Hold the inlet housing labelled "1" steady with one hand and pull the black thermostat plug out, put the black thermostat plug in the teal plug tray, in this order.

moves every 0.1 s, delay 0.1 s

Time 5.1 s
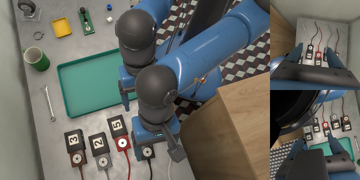C572 R505641282509592461402500479079e521632369 L512641251506589455402496479074e572593326

R500523500e501522501 L500523500e500521500
R501526500e501523503 L500526500e500521501
R501523501e501522502 L500523500e500521500
R500521501e500521501 L500521501e500521500
R500520500e500520500 L500520501e500521500
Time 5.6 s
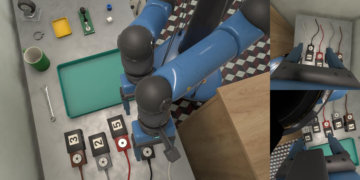C572 R506654282509592461402500479079e521644369 L512654250506589455402496479074e572604326

R500521500e500521500 L500521500e500521500
R500521500e500522500 L500521500e500521500
R500521500e500521500 L501521500e500522500
R500520500e500520500 L500519500e500521500
R500519501e500520500 L500518500e500520500
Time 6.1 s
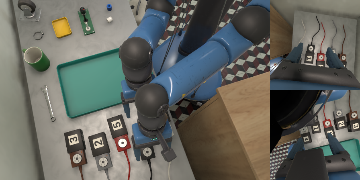C572 R505666282509592461402500479079e521655369 L512665251506589455402496479074e572616326

R500519501e500520500 L500520500e500520500
R500519500e500520500 L500520501e500521500
R501521500e500521500 L500520500e500521500
R501520500e500521500 L500520500e500521500
R500520500e500521500 L501521500e500521500
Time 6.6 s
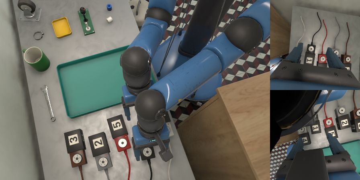C572 R505677282509592461402500479079e521667369 L512676251506589455402495479074e572627326

R500521500e500521501 L501521500e500521500
R500520501e500521500 L500519500e500521500
R500521501e500521500 L500521501e500521500
R500519500e500520500 L500519501e500520501
R500518500e500519500 L500519500e500519500
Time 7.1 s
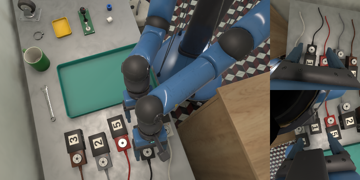C572 R505689283509592461402500479079e521678369 L512688251506589455402496479074e572639326

R500518500e500520500 L500518500e500519500
R500519500e500520500 L500519500e500520500
R500520500e500520500 L500520500e500520500
R500520500e500521500 L500521500e500521500
R501521500e500521500 L500520500e500522500
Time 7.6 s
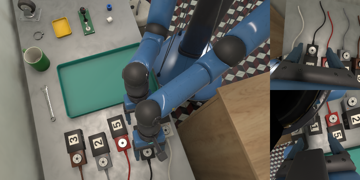C572 R505699282509592461402500479079e521689369 L512699251506589455402496479074e572650326

R501519500e500521500 L500519500e500522500
R500516501e499520498 L500516500e500521500
R500512501e499516498 L501512501e500517500
R500507500e500509499 L501507501e500510500
R500503500e500503500 L500503500e500503500
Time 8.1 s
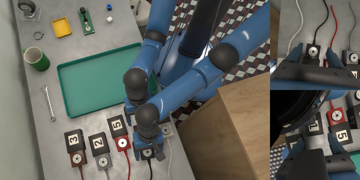C572 R505709283509592461402500479079e521700369 L512709251506589455402496479074e572661326

hold
hold
R500500500
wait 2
R500502501499500500500 L500503501
R500505501497500500500 L500507501
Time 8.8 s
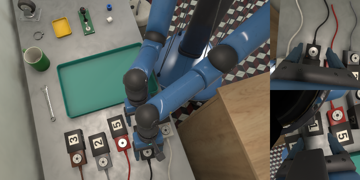C572 R505710282509592461402500479079e521701369 L512709250506589455402496479074e572661326

R500510502495500499500 L500514501
R500515503493500498500 L500519500
R499515503493500498500 L500519500
R499512503494500499500 L500515500
R500508502496500500500 L500511500
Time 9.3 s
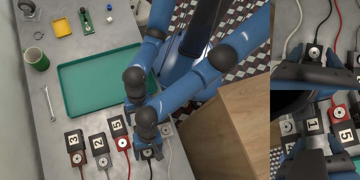C572 R505716284511587452402500479079e523705376 L512717251506589455402496479074e572661326

R500506501498500500500 L500507500
L500503500
hold
R500500501499500500500 L500500500500500500460
L500499500500500500460
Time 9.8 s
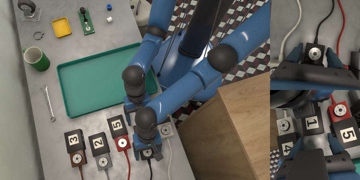C572 R505719284511585449402500479079e523706380 L512721251506589455402496479074e572661326

L500499500500500500460
hold
hold
L500500501500500500460
L500500501500500500490
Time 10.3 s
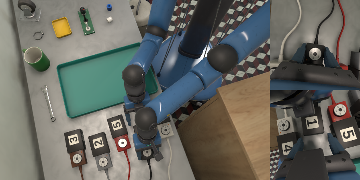C572 R505719284511585448402500479079e524706381 L512721251506589455402496479055e572661326

L500500501500500500490
L501500501499500500490
hold
L500500500
L500500500
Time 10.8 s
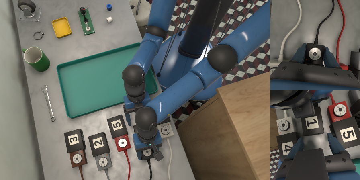C572 R505719284511585448402500479079e523706380 L512720251506589455402495479055e572662326

hold
hold
L499500503
L499500507
L498500512
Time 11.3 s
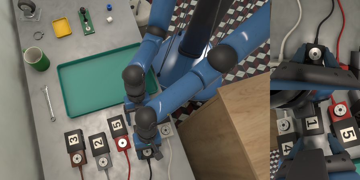C572 R505719284511585448402500479079e524706381 L512721251506589455402495479055e572662326

L497499515
L497499514
L498499511
L498499508
L498499505
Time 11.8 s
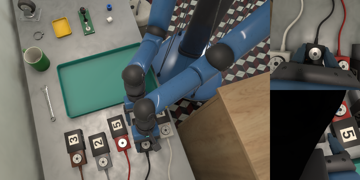C572 R505719284511585448402500479079e523706381 L511721258506589454402496479055e573668331

hold
L500500501
R500500500500500500460
R500500500500500500460
R500499500500500500460
R500499500500500500460
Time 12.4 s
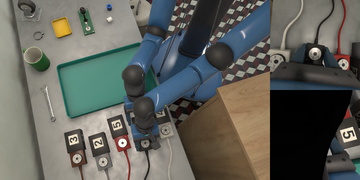C572 R505719284511585448402500479069e523706380 L511721259506589454402495479055e573668331

R500499500500500500490
R500499500500500500490
R500499500500500500490
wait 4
L501499499
R500499501 L501499496
R500499502 L502499491
R499499503 L504499486
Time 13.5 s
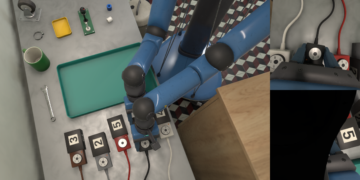C572 R505719284511585448402500479065e523706380 L510721258506589455402496479055e573668331

R499500505 L506499480
R499500508 L508499473
L509499466498500502500
L510499463497499504500
L510498463496499506500
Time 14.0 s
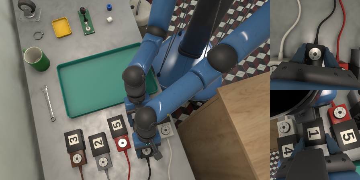C572 R505718282511584446402499479065e524706380 L512721251504590457402495480055e572661326

R501500497499500501500 L496501514502501499500
hold
hold
hold
R500500497500500500500
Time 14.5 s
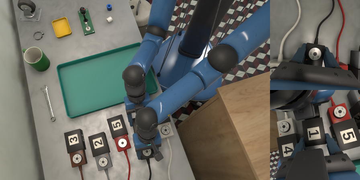C572 R505718283511584447402499479065e524706380 L512721251504590456402495480055e572661326

R500500498 L500500501
L500500500
R500500500 L500499498
R500500501 L501499495500500501500
R499500503500500500500 L502499492499500502500
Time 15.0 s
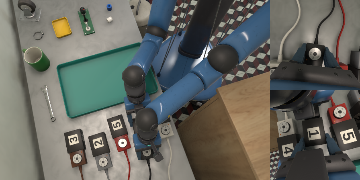C572 R505718283511584447402499479065e524706380 L512721251504590457402495480055e572660325

R499500505 L504498489498499503500
R499500507502499500500 L504498486498499503500
R499500510 L505498483498499503500
R499500506 L503499489499500503500
L502499491
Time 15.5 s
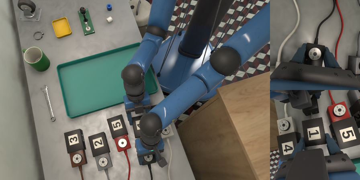C572 R505718284511584447402500479065e523707381 L513721245500589455403490479055e574661323

L502499491499500502500
R500501501 L502499490499500503500
L503500489499500503500
L503499489499500503500
L502499490500500503500
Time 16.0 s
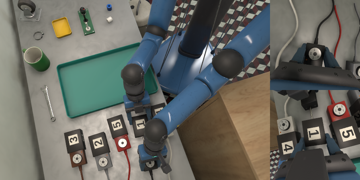C572 R505718285512584447402500479065e523707381 L515721240496588453403485479055e575660321

L501500492500500502500
L501500495
hold
hold
R500500501501500501510 L500496500
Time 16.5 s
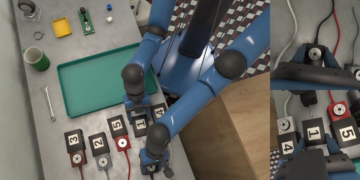C572 R505718285512584447402500479065e523707381 L515721237494588453404483479055e576658319

L500491500
L500484500
L500481500
R500500500501500500500 L500483500
L501488500
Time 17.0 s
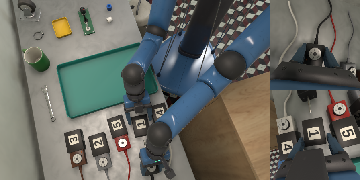C572 R505719285511585448402500479075e524707381 L515714237494588453404482479055e577660319

hold
R500499500 L500498500
hold
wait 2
R500499500
R500494500e500495500 L500494501e501497501
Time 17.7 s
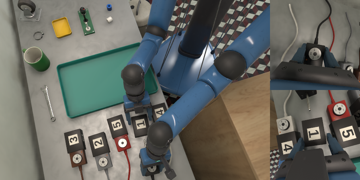C572 R505719285511585448402500479075e523707381 L515712237494588453404483479055e577660319

R500486500e500487500 L500486501e501489501
R500479501e500481499 L500478500e500482500
R501475501e499480498 L501475500e500481500
R501477500e499480498 L501477501e501482500
R500480500e500480500 L500480501e500481500
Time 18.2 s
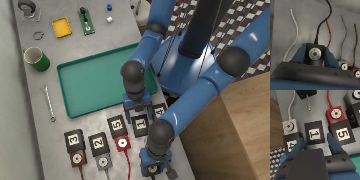C572 R505710285511585448402500479075e523700380 L515704237494588453404482479055e577653319

R500485501e501481502 L500484500e500480500
R500491501e501485503 L500490500e500485500
hold
R500500500
hold
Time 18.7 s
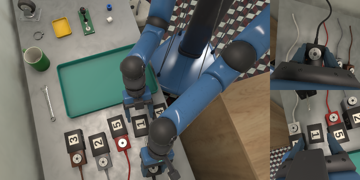C572 R505703285511585448402500479075e523691381 L515697237494588453404482479055e577645319

hold
hold
R494497505500501500500 L500492500
R486496511500504500500 L500485502
R474494519500507500500 L497480509500503500500
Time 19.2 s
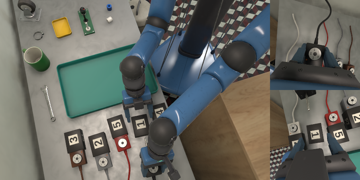C572 R503703285511585448402500480075e523692381 L515696237494588453404483479055e577645319

R464492525500510500500 L494480518499507499500
R459490529500512500500 L490485529499512499500
R458490531500512501500 L487493539499515499500
R458490532500512501500 L486498544499517498500
R459490533500512500500 L485499546499518498500
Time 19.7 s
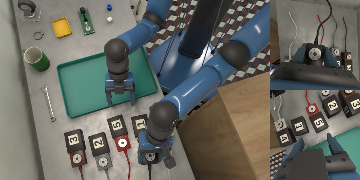C572 R484699299501585447400500498075e520693387 L511688249487588454402483495055e578655326

R461490535500513500500 L485499546499518498500
R462490537501513501500 L485499546499518498500
R463490538501513501500 L485499546499518498500
R464490539500513500500 L485499546499518498500
R466490540500513500500 L485499546499518498500
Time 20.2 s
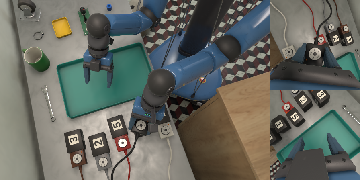C572 R463694318488585448402499522075e515693392 L503688274475587458405487529055e579667339

R468489541500514500500 L485499547499518498500
R470488543500514501500 L486499547500518498500
R473489545501514501500 L486499547500518498500
R475490544501513500500 L486499546499518498500
R477491541500512500500 L486499546499518498500
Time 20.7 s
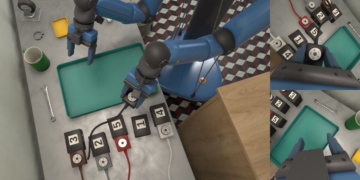C572 R446688342475584453411499546075e511693398 L495687300466588467420491560055e579672349

R483493531500509500500 L486499546499518498500
R490495519501506500500 L487500544499517499500
R495497508 L489508537500514499500
R499499502 L492517527500510499500
L496528515500506500500
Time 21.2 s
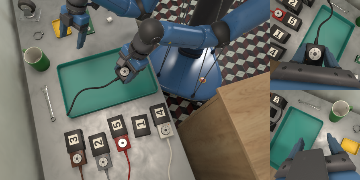C572 R437685356469585457419500558075e507693401 L487689324460589477443495582055e579674358

L499537506
L500541501500501500500
L500541500
L500536500
L500531500
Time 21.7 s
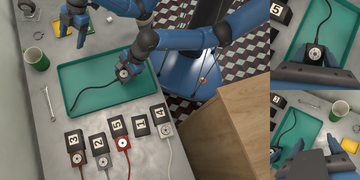C572 R438685356468585457419499558075e507693401 L486709328459589480448496585055e584679361

L501523500
L501515500
L500508500
L500504500
hold
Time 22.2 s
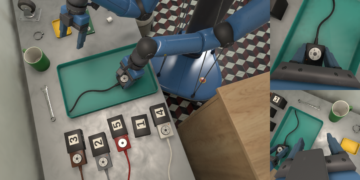C572 R438685356468585457419499558075e507693401 L486720327459589479448496585055e586681361

L501500500
hold
hold
L500500500500500500526
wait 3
L500500500
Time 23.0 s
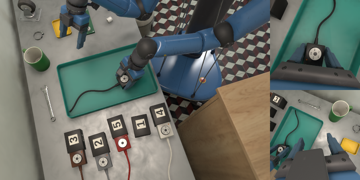C572 R438685356469585457419499558075e507693401 L486721327459589479448496585069e586681361

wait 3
L500499500
L500498500
L500491500
L500482500
L501473500
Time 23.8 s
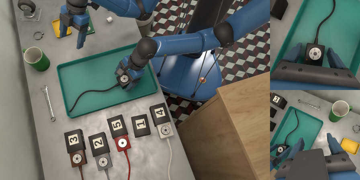C572 R438685356469585457419499558075e507693401 L486719327459589479448496585081e586681361

L502468501
L504464502
L506461503
L506464504
L505473503
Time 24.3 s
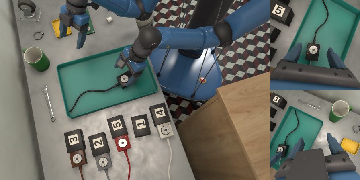C572 R438685356469585457419499558075e507693401 L488701328459589479448496585081e583679361

L503484502
hold
L500498500
hold
hold
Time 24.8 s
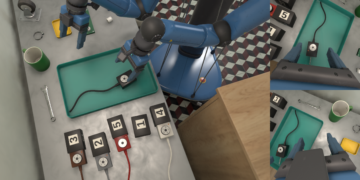C572 R438685356469585457419499558075e507693401 L489693329459589479448496585081e582677361

hold
hold
hold
hold
hold
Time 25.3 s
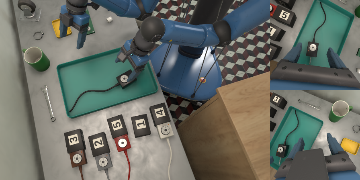C572 R438685356468585457419499558075e507693401 L489693329459589479448496585081e582677361

L501500500
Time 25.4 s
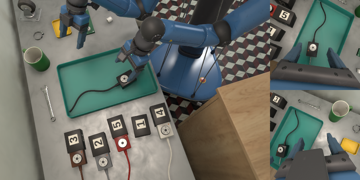C572 R438685356468585457419499558075e507693401 L489693329459589479448496585081e582677361

done
